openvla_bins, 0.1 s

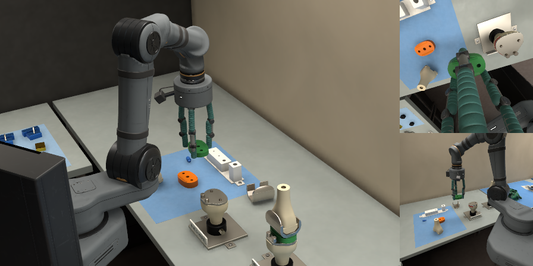R -10 36 1811, 4 88 48, 78 27 -56, 59. Base. Camera 1081, -5 -88 -47

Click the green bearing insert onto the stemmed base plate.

134 138 113 128 124 127 99 128 128 128
